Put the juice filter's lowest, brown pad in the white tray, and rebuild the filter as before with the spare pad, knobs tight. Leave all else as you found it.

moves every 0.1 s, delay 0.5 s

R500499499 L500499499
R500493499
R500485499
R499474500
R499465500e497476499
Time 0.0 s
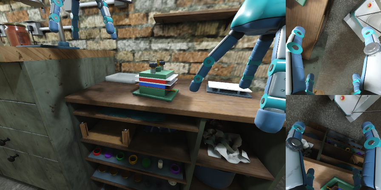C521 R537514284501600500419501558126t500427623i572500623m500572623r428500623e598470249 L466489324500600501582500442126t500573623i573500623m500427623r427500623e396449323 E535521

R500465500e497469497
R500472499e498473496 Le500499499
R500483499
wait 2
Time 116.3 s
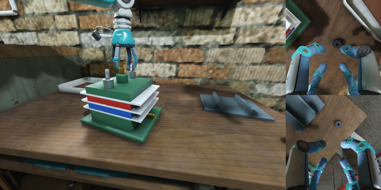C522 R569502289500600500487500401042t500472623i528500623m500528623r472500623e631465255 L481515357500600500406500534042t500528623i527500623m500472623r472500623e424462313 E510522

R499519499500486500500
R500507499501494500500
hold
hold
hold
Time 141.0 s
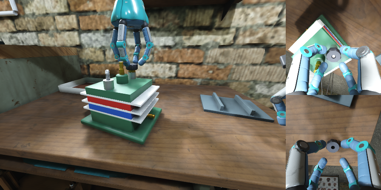C522 R573532288500600500562500421042t500472623i528500623m500528623r472500623e635481250 L491505323500600501511499599038t500526623i526500623m500474623r474500623e421450310 E510522

L499502499500465500500t500495500i495500500m500505500r504500500
L500500499500487500500t500498500i498500500m500502500r502500500
L500499499t500493496i489500495m500512494r511500495
Lt500485492i479500488m500522488r521500489
R500500499 L500499499500505500500t500484491i477500486m500523486r522500487
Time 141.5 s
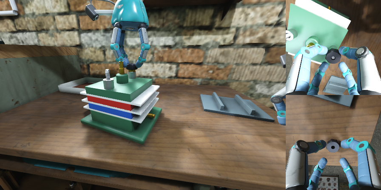C522 R573532288500600500562500421042t500472623i528500623m500528623r472500623e635481250 L492507323500600501416500554031t500522623i523500623m500478623r477500623e421446309 E510522

R499505500 L500498499500525500500i477500487m500523487r522500488
R499510500t500503500i496500500m500496500r504500500 L500499499500547500500t500484491i476500486m500524486r523500487
R499512500t500509500i490500500m500490500 L500499499500558500500t500483491m500525485r524500486e500506502
R500512500i495500500m500495500r505500500 L500499499500560500500i475500485
R500507500t500504500i495500500m500495500r505500500 L500499499500560500500t500483490m500526484r524500485
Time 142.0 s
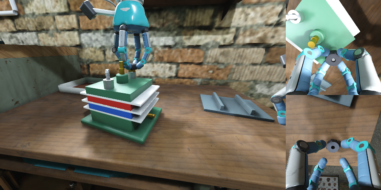C522 R573532288500600500562500421042t500472623i528500623m500528623r472500623e635481250 L491508323500600500406500535024t500518622i518500622m500482622r482500622e422446309 E510522

Rt500503500i496500500m500496500r505500500 L500499499499561500500
Rt500500501i499500500m500499500r503500500 L500499499499560500500r524500486
R500497499t500512494i482500491m500482491r517500491 L500499499500560500500
R498488501t500523486i469500478m500468478r531500479 L500499499500561500500t500482490i474500484r525500485
R495476505t500524484i467500476m500466476r533500477 L500499499500560500500
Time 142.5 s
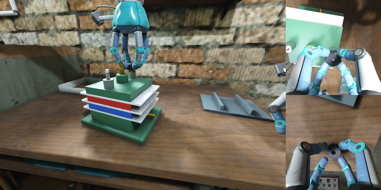C522 R573538289500600500562500421028t500480623i522500623m500522623r477500623e634485250 L491508323500600501471499596023t500518622i518500622m500482622r482500621e421450310 E510522

R492459509500499499500t500521487i471500480m500469479r529500481 L500499499500561500500
R490446512t500521487 L501499499500561500500
R488441513500499500500i471500480r529500480 L501499499499560500500
R488442512500498500500m500469479 L501499499499560500500t500480488i471500481m500530480r528500482
R491453509 L501499498500561500500t500477486i468500477m500533476r531500478e500503501
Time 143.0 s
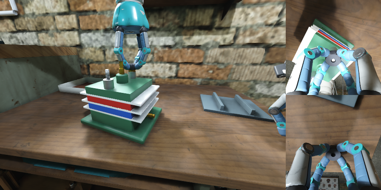C522 R573535289500600500562500421023t500482622i517500621m500518622r481500622e633482252 L491508323500600500574500568023t500518622i518500622m500482622r482500621e420455311 E510522

R494469506 L501499498500561500500t500475483i465500473m500536472r534500474
R497485502 L501499498500560500500
L501499498499560500500t500476484i466500474m500535473r534500475
R500498499500500500500 L501499498499560500500
L501499498499561500500
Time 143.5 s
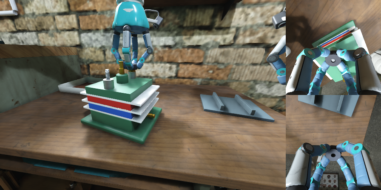C522 R567507296500600500564500423022t500483622i517500621m500518622r481500621e627470261 L492508323500600500593500463023t500518621i518500621m500482622r482500621e421459312 E510522

L501499498500560500500
L501499498500560500500
Rt500522486r530500480 L501499498499561500500
L501499498499557500500
L501499498500536500500
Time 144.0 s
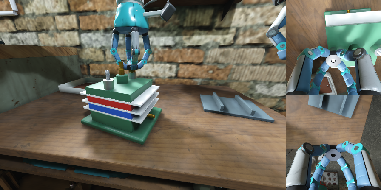C522 R566502297500600500564500423022t500483622i517500621m500518622r481500621e626468263 L491509323500600500507500400022t500517621i518500621m500482622r482500621e421462313 E510522

L501499498500514500500
hold
hold
L501498498t500481488i473500482m500529481r527500482
Lt500493497i490500496m500511496r510500496
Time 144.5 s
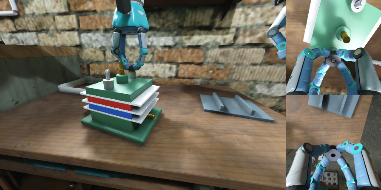C522 R566502297500600500564500423022t500483622i517500621m500518622r482500621e626468263 L491509323500600500417500444022t500517621i518500621m500482622r482500621e421465313 E510522

Lt500501500i501500500m500499500r499500500
R499498499 Lt500502500i502500500m500498500r498500500
R491498500500499500500e496497505 Lt500503500i503500500m500497500r498500500
R481499501500498500500e490491510 L500497499t500503500i504500500m500497500r497500500e500497500
R466499501500496500500e479488520 L497487499500498500500t500510501i510500501m500490501r491500501e497489498
R453498501500495500500e468492529 L494476500500493500500i510500501r490500501e495486497
R445498502500494500500e458498534 L483473502500481500500r493500501
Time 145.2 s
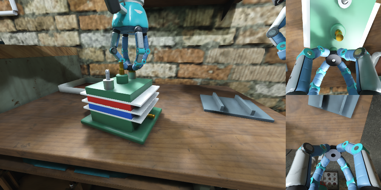C522 R566502297500600500564500423022t500483622i517500621m500518622r482500621e626468263 L491508323500600500414500449027t500520622i519500622m500480622r479500622e421465313 E510522

R442499503500493500500e452499533 L471476505500468500500t500503500m500496500
R440499502500493500500e450497529 L459483506501455500500
R440498502501494501500 L452491507501447500500i501500500
R440499502500494501500 L448497508500443500500
R441499503500493500500 L449498508500443500500
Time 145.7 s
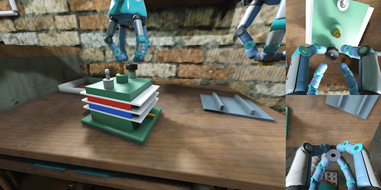C522 R546501299500600500569500428022t500483622i517500621m500518622r482500621e612464275 L488501323500600500422500438046t500530623i529500623m500471623r470500623e418460312 E510522

R441499502501493500500 L449499507500442500500r499500500
R442498502501493500500 L449499507500443500500e462492475
R445498502500494501500 L449498507500443500500
R450499502500495501500 L449498507500443500500
R462499502501496500500 L450501507500443501500
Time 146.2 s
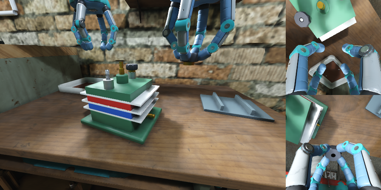C522 R513502301500600499578499437022t500483622i517500621m500518622r482500621e582463288 L463497328500600501506501400049t500531623i531500623m500469623r469500623e396456304 E510522

R474499501501497500500 L453502507500445501500
R488498500 L466505505500456500500
L479508503500468500500
L490506501500483501500
L498501500501494501500
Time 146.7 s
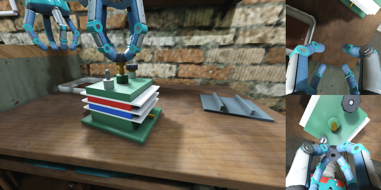C522 R486502302501600500584499446022t500483622i517500621m500518622r482500621e555461288 L435497332500600500591500459049t500531623i531500623m500469623r468500623e378453290 E510522

R500499499 L500499499
R500499499
R500500499t500522485i471500481 L500498499500498500500
R500502499500499500500e501499500 L500498499500484500500
R500505500 L500498499500469500500
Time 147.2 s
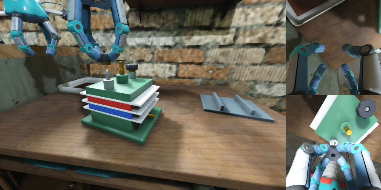C522 R483502303500600500585500447022t500483622i517500621m500518622r482500621e552461288 L425500334500600500600500508049t500531623i531500623m500469623r468500623e373454285 E510522

R500507500500499500500t500523485i470500480m500467477 L500498499500461500500
R500508499t500524484i469500478m500466475r532500478 L500498499500463500500e501495499
R500509499t500525483i468500477m500466474r532500477 L500498499500477500500
R500509499500504500500
R500506499500525500500i468500478
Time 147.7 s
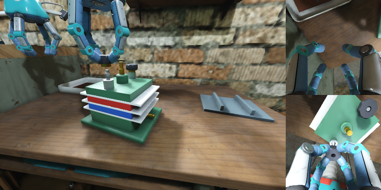C522 R483503303500600500585500448022t500483621i517500621m500519622r482500621e552461288 L425500334500600500595500531049t500531623i531500623m500469623r468500623e373454285 E510522

R500502499500547500500 L500499499500500500500
R500502499500558500500e500497500
R500501499500561500500
R500501499499561500500
R500502499499560500500e499498500
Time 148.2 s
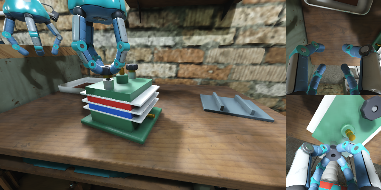C522 R483508303500600500576500436022t500483621i517500621m500518622r482500621e552464288 L425500334500600500578500562049t500531623i531500623m500469623r468500623e373452285 E510522

R499502499500561500500
R499501499500561500500
R499501500499561500500e501495499 L500499500
R499502500499561500500i468500477m500465474r533500477
R499502500500562500500
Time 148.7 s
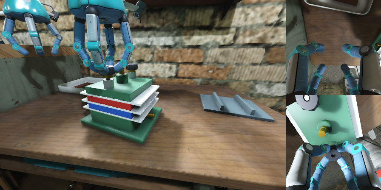C522 R483508303500600500478500402022t500483621i517500621m500518622r482500621e553462288 L425500334500600500578500563049t500531623i531500623m500469623r468500623e373452285 E510522

R499502500500561500500
R499502500500561500500e500494499
R500502500500561500500
R500502500500561500500
R500502501499561500500e500495499 Le500501500
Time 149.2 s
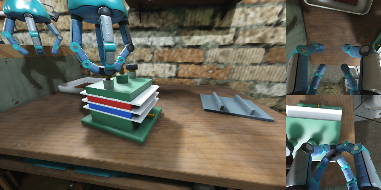C522 R483508303500600500403500478022t500483621i517500621m500518622r482500621e553459288 L425500334500600500578500563049t500531623i531500623m500469623r468500623e373452285 E510522

R500502501499561500500
R500502500500561500500
R500502500500561500500e500492498
R501502500500561500500
R501502500500561500500
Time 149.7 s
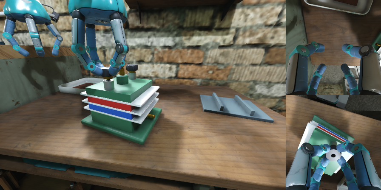C522 R483508302500600500438500578022t500483621i517500621m500518622r482500621e553456287 L425500334500600500578500562049t500531623i531500623m500469623r468500623e373453285 E510522

R501502500500561500500t500520487i474500484m500472482r526500484
R501502500500561499500t500507497i490500496m500489496r510500496e498491497
R501501500500553499500t500499500i501500500m500501500r499500500
R501497500500512500500t500498500i502500500m500502500r498500500
R501493500500467500500t500497500i503500500m500503500r497500500
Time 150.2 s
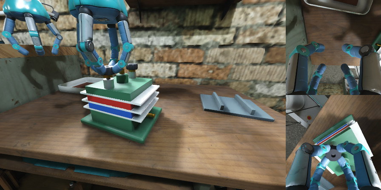C522 R483508303499600500544500590022t500483621i517500621m500518622r482500621e553451286 L425500334500600500578500563049t500531623i531500623m500469623r468500623e373452285 E510522

R501491499500445500500t500497500i503500500m500503500r497500500e501505502
R500491499500440500500t500490500i511500500m500509500r490500500e500503501
R500494499500440500500t500490501i511500501m500509501r491500501e499506502
R499497499500439500500t500499501i502500501m500502501r499500501e500508502
R500499499500439500500
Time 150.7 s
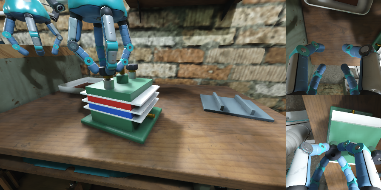C522 R483507303500600500576500565029t500479622i520500622m500521622r478500622e552450285 L425500334500600500578500563049t500531623i531500623m500469623r468500623e373452285 E510522

R500499499500440500500
R500499500501441500500
R499498500501440500500e501506501
R500498499500439500500
R500499499500439500500
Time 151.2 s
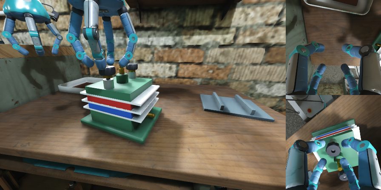C522 R483505303500600500485500599043t500472623i529500623m500528623r472500623e553452286 L425500334500600500578500562049t500531623i531500623m500469623r468500623e373452285 E510522

R500499499500440500500e500505501
R500499499500440500500
R499499499500439500500
R499499499501440500500
R500498499501440500500e501501500
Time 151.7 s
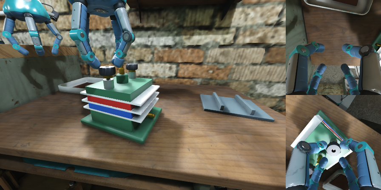C522 R483505303500600500402500519038t500475623i526500623m500526623r475500623e553457287 L425500334500600500578500563049t500531623i531500623m500469623r468500623e373452285 E510522

R501499499500440500500
R500499499500440500500
R499500499500440500500
R500501499501439500500
R500503499501440500500t500504500i496500500m500496500r504500500
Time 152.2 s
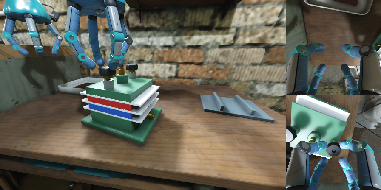C522 R483505303500600500440500420038t500475623i526500623m500526623r475500623e552460288 L425501334500600500578500563049t500531623i531500623m500469623r468500623e373452284 E510522

R500504499500440500500t500505500i495500500m500495500e500505501
R500505499500444500500t500505500i495500500m500495500r504500500e501505501
R500503500500465500500t500504500i495500500m500495500r504500500e502503500
R500499499500487500500t500506497i491500496m500491496r509500496
Rt500517491i476500486m500475486r525500486
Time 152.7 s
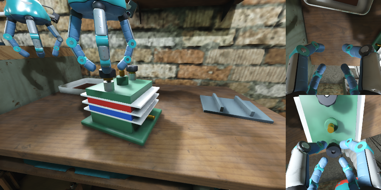C522 R483507303500600500547500412036t500476623i525500623m500525623r475500623e552464288 L425501334500600500578500563049t500531623i531500623m500469623r468500623e373453285 E510522

Rt500519489i473500483m500472482r527500483
R500498499500504500500t500517491i476500486m500475485r524500486
R500498499500525500500t500517491r524500486
R500499499500548500500t500518490i476500485m500475484r525500485
R500499499500559500500i475500484m500474483r526500484e502497500
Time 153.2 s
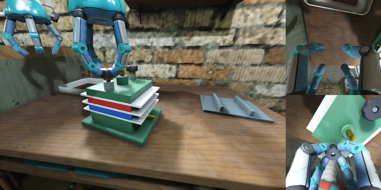C522 R483509303500600500586500448024t500481622i518500622m500519622r481500622e552465288 L425501334500600500578500563049t500531623i531500623m500469623r468500623e373453285 E510522

R500499499500560500500t500518489m500473483
R500499499500561500500t500519489i474500484r527500484
R499499499500560500500t500520487i472500481m500471480r529500481
R499499499500560500500t500521487i471500480m500469479r530500480e501494499
R499499499500560500500i470500479m500469478r531500479
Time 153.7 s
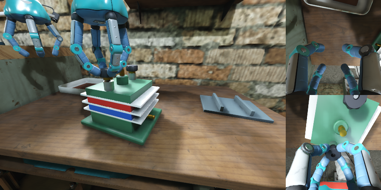C522 R483508303500600500543500410023t500482622i518500621m500518622r481500622e553464288 L425500334500600500578500562049t500531623i531500623m500469623r468500623e373453285 E510522

R499499499500560500500t500524484i467500475m500466474r533500475
R499499499499561500500
R499499499499561500500e500494499
R499499499500560500500
R499499499500561500500
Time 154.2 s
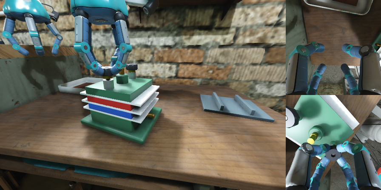C522 R483508303500600500438500422023t500482622i518500621m500518622r481500621e553462288 L425500334500600500578500563049t500531623i531500623m500469623r468500623e373452285 E510522

R499499500500561500500i466500475m500465474r534500475
R499499500500560500500e500494499
R499499500500560500500
R499499500500560500500
R500499500500560500500e501492498
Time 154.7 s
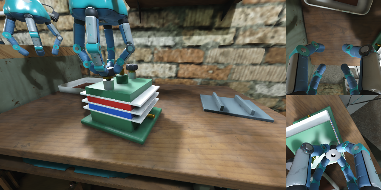C522 R483508302500600500403500523022t500482621i517500621m500518622r482500621e553459288 L425500334500600500578500563049t500531623i531500623m500469623r468500623e373452285 E510522

R500499500500561500500
R500499500500560500500
R500499500500561500500
R500499500500560500500t500519489i473500483m500472482r527500483e500492498
R500499500500560500500t500507497i490500496m500489496r510500496
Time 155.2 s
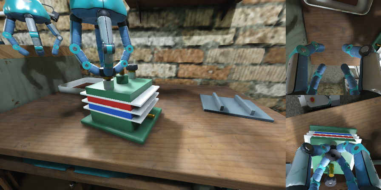C522 R483508302500600500479500598022t500482621i517500621m500518622r482500621e553456287 L425500334500600500578500562049t500531623i531500623m500469623r468500623e373452285 E510522

R501499500500552500500t500499500i501500500m500501500r499500500
R501496499500510500500t500498500i502500500m500502500r498500500
R500493499501466500500t500497500i503500500m500503500r498500500e500499500
R500491499501444500500t500497500i503500500m500504500r497500500
R500492499500440500500t500490500i510500500m500510500r491500500
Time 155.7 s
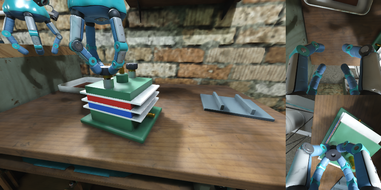C522 R482508303500600500579500561023t500482622i518500622m500518622r481500622e552452286 L425500334500600500578500563049t500531623i531500623m500469623r468500623e373452285 E510522

R500496499500440500500t500491501i510500501m500509501r491500501
R500498499500439500500t500499501i502500501m500501501r499500501
R500498499500439500500m500498501r502500501e499504501
R499498499500441500500m500497500
R500498499500440500500i499500500
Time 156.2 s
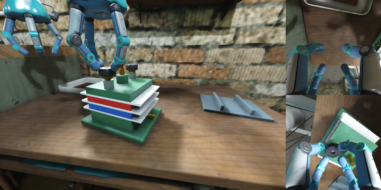C522 R483505303500600500541500591035t500475622i523500622m500524622r476500622e553453286 L425500334500600500578500563049t500531623i531500623m500469623r468500623e373452285 E510522

R500499499500439500500
R500499499501440500500
R499499499501440500500e500503501
R499499499500440500500
R500498499500440500500
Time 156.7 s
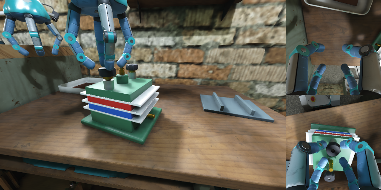C522 R483505303500600500435500576038t500474623i526500623m500526623r474500623e553457287 L425500334500600500578500563049t500531623i531500623m500469623r468500623e373452285 E510522

R500498499500440500500
R500499499501440500500
R500499500501440500500e501501500
R500499499500440500500
R500498499500439500500
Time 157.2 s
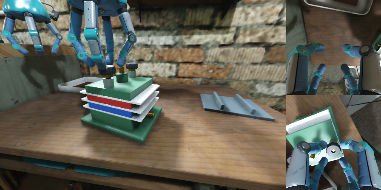C522 R483505303500600500401500485038t500474623i526500623m500526623r474500623e552458288 L425499334500600500578500562049t500531623i531500623m500469623r468500623e373452285 E510522

R500500499500440500500
R500501499500440500500
R500503499500440500500t500504500i496500500m500496500r504500500
R500504499501439500500t500505500i495500500m500495500r505500500e500505501
R500505499501444501500t500505500r505500500e502503501
